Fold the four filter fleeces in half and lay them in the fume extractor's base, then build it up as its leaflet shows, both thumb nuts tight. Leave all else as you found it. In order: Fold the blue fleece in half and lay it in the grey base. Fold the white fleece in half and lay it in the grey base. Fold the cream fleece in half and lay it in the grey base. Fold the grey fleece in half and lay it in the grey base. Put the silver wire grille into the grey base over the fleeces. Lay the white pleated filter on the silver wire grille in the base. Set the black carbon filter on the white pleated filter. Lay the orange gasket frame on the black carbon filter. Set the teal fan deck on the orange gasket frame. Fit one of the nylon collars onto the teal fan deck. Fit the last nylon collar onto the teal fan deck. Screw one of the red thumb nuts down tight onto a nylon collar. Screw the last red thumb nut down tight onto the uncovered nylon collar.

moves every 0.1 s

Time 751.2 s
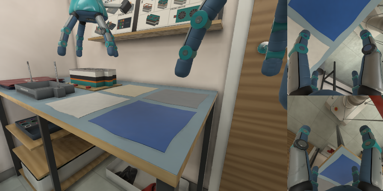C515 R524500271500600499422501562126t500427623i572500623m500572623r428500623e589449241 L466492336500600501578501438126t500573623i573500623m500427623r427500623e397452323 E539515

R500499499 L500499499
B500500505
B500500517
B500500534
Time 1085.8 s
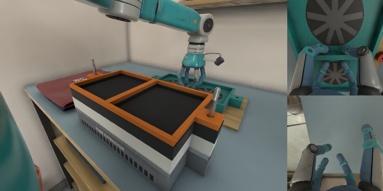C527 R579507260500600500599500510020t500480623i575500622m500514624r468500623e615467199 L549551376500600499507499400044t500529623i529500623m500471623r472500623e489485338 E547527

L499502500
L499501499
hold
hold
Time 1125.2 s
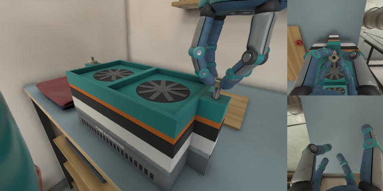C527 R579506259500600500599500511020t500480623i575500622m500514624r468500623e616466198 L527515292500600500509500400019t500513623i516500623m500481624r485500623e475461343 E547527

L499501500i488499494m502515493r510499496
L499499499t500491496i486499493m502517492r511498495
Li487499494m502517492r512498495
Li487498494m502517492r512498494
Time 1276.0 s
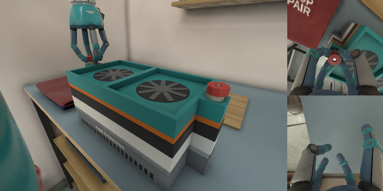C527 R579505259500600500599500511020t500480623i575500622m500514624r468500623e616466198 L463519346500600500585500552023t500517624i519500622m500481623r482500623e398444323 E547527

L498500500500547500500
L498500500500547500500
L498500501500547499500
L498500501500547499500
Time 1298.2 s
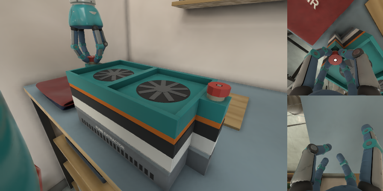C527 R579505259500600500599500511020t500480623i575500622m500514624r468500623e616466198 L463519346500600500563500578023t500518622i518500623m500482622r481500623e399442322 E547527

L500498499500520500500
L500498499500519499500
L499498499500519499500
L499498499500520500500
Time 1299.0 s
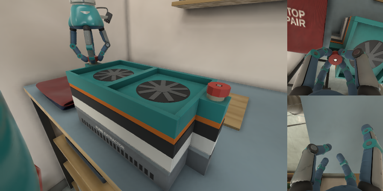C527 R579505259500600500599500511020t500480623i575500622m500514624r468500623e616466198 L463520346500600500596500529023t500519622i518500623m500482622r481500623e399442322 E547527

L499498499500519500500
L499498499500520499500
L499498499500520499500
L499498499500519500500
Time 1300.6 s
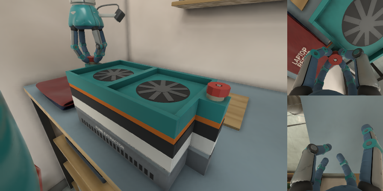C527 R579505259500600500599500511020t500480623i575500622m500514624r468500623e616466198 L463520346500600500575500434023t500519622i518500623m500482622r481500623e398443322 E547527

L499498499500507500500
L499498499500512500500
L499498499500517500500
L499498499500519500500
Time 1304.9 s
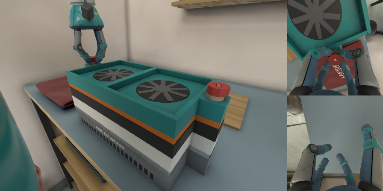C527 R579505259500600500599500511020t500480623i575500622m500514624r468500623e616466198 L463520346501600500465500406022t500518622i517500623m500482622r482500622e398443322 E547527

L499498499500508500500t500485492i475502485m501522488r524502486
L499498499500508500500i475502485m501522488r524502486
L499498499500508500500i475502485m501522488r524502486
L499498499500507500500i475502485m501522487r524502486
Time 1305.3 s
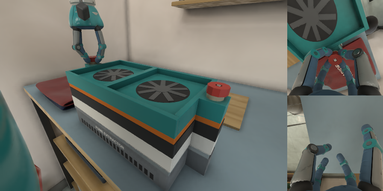C527 R579505259500600500599500511020t500480623i575500622m500514624r468500623e616466198 L463520346500600500456500410022t500518622i517500623m500482622r482500622e398444322 E547527

L499498499500506500500i475502485m501522487r524502486
L499498499500505500500i475502485m501522487r524502486
L499498499500504500500i475501485m501522487r524502486
L499498499500504500500i475501485m501522488r524502486
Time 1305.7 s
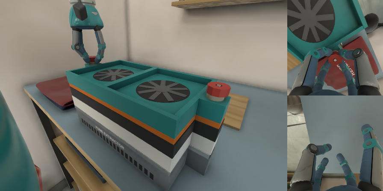C527 R579505259500600500599500511020t500480623i575500622m500514624r468500623e616466198 L463520346500600500451500413022t500518622i517500623m500482622r482500622e398444322 E547527

Li475501485m501522488r524502486
L499498500500503500500i475501485m501522487r524502486
L499498499500504499500i475501485m501522487r524502486
L499498499500504499500i475501485m501522488r524502486
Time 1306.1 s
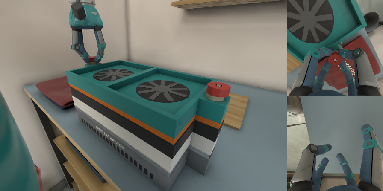C527 R579505259500600500599500511020t500480623i575500622m500514624r468500623e616466198 L463520346501600500448500414022t500518622i517500623m500482622r482500622e398443322 E547527

L499498499500503500500i475501485m501522488r524502486
L499498499500503500500i475501485m501522488r524502486
L499498499500504500500i475501485m501522487r524502486
L499498499500504500500i475501485m501522487r524502486
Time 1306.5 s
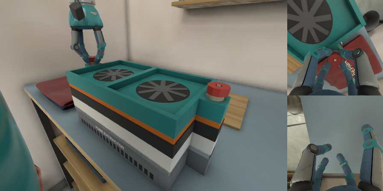C527 R579505259500600500599500511020t500480623i575500622m500514624r468500623e616466198 L463520346500600500446500416022t500518622i517500623m500482622r482500622e398443322 E547527

L499498500500504500500i475501485m501522487r524502486
Li475501485m501522487r524502486
L499498499500503500500i475501485m501522488r524502486
L499498499500504500500i475501485m501522488r524502486
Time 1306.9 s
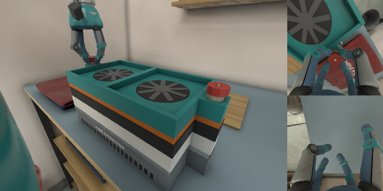C527 R579505259500600500599500511020t500480623i575500622m500514624r468500623e616466198 L463520346500600500444500417022t500518622i517500623m500482622r482500622e398444322 E547527

L499498499500504500500i475501485m501522488r524502486
L499498499500504500500i475501485m501522488r524502487
L499498499500505500500i475501485m501522487r524502486
L499498499500506500500i475501485m501522487r524502486
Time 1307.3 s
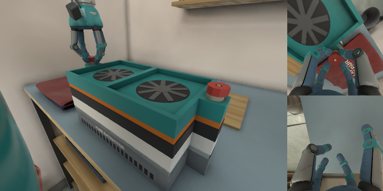C527 R579505259500600500599500511020t500480623i575500622m500514624r468500623e616466198 L463520346500600500439500420022t500518622i517500623m500482622r482500622e398444322 E547527

L499498499500507500500i475501484m501522487r524501486
L499498499500508500500i475501484m501522487r524501486
L499498499500509500500i475501484m501522487r524501486
L499498499500509500500i475501485m501522487r524501486
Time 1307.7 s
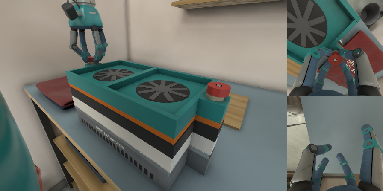C527 R579505259500600500599500511020t500480623i575500622m500514624r468500623e616466198 L463520346500600500432500427022t500518622i517500623m500482622r482500622e398444322 E547527

L499498500500508500500i475501485m501522487r524501486
L499498499500508499500i475501485m501522488r524501486
L499498499500507499500i475501485m501522488r524501487
L499498499500505500500i475501484m501522487r524501486
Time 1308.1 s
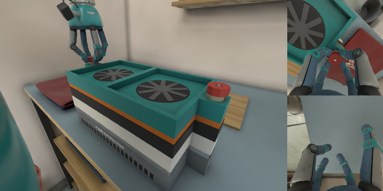C527 R579505259500600500599500511020t500480623i575500622m500514624r468500623e616466198 L463520346501600500426500433022t500518622i517500623m500482622r482500622e398443322 E547527

L500498499500504500500i475501484m501522487r523501486
L500498499500504500500i475501484m501522487r523501486
L499498499500504500500i475501485m501522488r523501487
L499498499500504500500i475501485m502522488r523501487
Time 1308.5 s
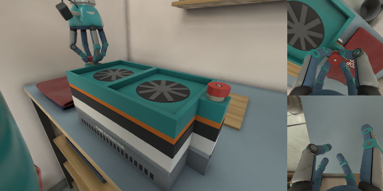C527 R579505259500600500599500511020t500480623i575500622m500514624r468500623e616466198 L463520346500600500424500435022t500518622i517500623m500482622r482500622e398444322 E547527

L500498499500505500500i475501485m502522488r523501487
L499498499500507500500i475501484m502522487r523501486
L499498499500508500500i475501485m502522488r523501487
L500498499500508500500i475501484m502522487r523501486
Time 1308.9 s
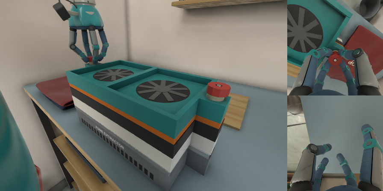C527 R579505259500600500599500511020t500480623i575500622m500514624r468500623e616466198 L463520346500600499419500441022t500518622i517500623m500482622r482500622e398444322 E547527

L500498499500507500500i475501484m502522487r523501486
Li475501485m502522488r523501487
L499498499500503500500i475501485m502522488r523501487
L499498499500503500500i475501485m502522488r523502487
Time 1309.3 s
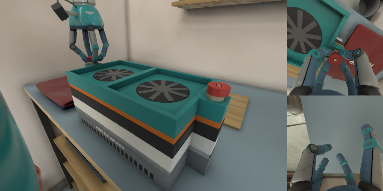C527 R579505259500600500599500511020t500480623i575500622m500514624r468500623e616466198 L463520346500600499417500444022t500518622i517500623m500482622r482500622e398444322 E547527

L499498499500503500500i475501485m502522488r523502487
L499498499500503500500i475501485m502522488r523502487
Li475501485m502522488r523502487
Li475501485m502522488r523502487
Li475501485m502522488r523502487
L499499499500500500500i475501485m502522488r523501487
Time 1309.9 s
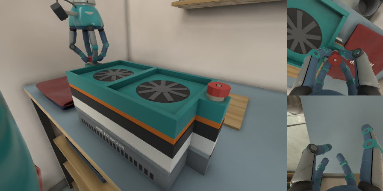C527 R579505259500600500599500511020t500480623i575500622m500514624r468500623e616466198 L463520346500600499416500445022t500518622i517500623m500482622r482500622e398444322 E547527

Li475501485m502522488r523501487
Li475501485m502522488r523501487
Li475501485m502522488r523501487
Li475501485m502522488r523501487
Ri520500488m500506500r479500503 Lt500488494i479501488m502518490r519501490
Rt500492500m500514500r437500487 Lt500495498i492501496m501507497r508501497
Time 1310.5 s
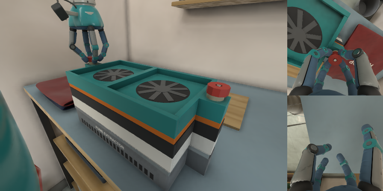C527 R579505259500600500599500511020t500480623i578500621m500514624r466500624e616466198 L463520346500600499417500444022t500518622i517500623m500482622r482500622e398444322 E547527

Rt500483500m500522500r439500485 L499498499t500501500i501500500m500499500r499500500
Rt500476500i508500493m500527500 Lt500502500i502500500m500498500r498500500
Rt500473500m500529500 Lt500503500i503500500m500498500r497500500
Rt500473499m500530499r494500495 Lt500504500i503500500m500497500r496500500
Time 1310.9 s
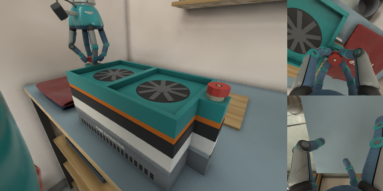C527 R579505259500600500599500511069t500458624i595500610m500540624r408500613e616466198 L463520345500600499417500445027t500520622i520500623m500479623r479500623e398444322 E547527

Rt500472500m500530499r494500495 Lt500512501i513500500m500488500r488500500
Ri501500500m500523499r497500497 Li512500500
Rm500515499r498500498 L500499500
Rt500494499r499500499 Lt500504500
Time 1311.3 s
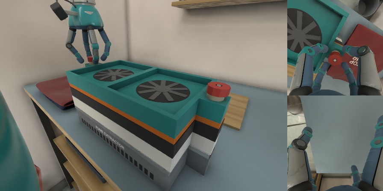C527 R579505259500600500599500511126t500430624i597500608m500571623r406500610e616466198 L463520345500600499416500445048t500531623i531500623m500469623r469500623e398444322 E547527

Rt500496499
Rt500498500r497500497
hold
hold
Rr497500497
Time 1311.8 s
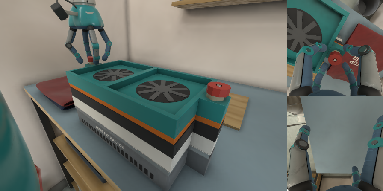C527 R579505259500600500599500511126t500427623i596500609m500573623r406500610e616466198 L463520346500600499416500445052t500533623i533500623m500467623r468500623e398444323 E547527

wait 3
L499498499
L499495499
L500492500
L500488500
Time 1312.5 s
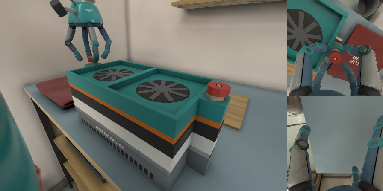C527 R579505259500600500599500511126t500427623i596500609m500573623r406500610e616466198 L463518346500600499416500445052t500533623i533500623m500467623r468500623e398443322 E547527

L499484500
L498480501500497500500
L496480502500494500500
L496486502
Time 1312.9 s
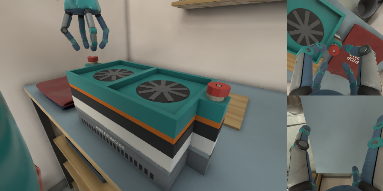C527 R579505259500600500599500511126t500427623i596500609m500573623r406500610e616466198 L462510346500600499419500441052t500533623i533500623m500467623r468500623e398439319 E547527

hold
hold
hold
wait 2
L499500499
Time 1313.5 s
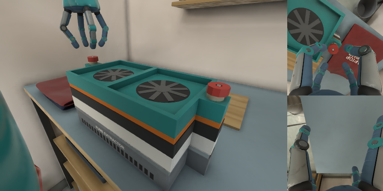C527 R579505259500600500599500511126t500427623i596500609m500573623r405500610e616466198 L462510346500600499419500441052t500533623i533500623m500467623r468500623e397439318 E547527

hold
hold
L500499500
hold
L499498500500499500500t500504500i504500500m500496500r496500500
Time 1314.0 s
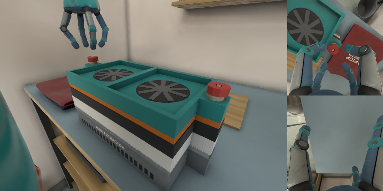C527 R579505259500600500599500511126t500427623i596500609m500573623r405500610e616466198 L462510346500600499419500441052t500533623i533500623m500467623r468500623e397439319 E547527

L495490502500493500500t500513500i513500500m500488500r487500500
L490480506501487500500t500520500i520500500m500480500r479500500
L487475507501484500500t500523500i526500500m500474500r474500500
L486476508500483500500t500527500i528500500m500471500r472500500
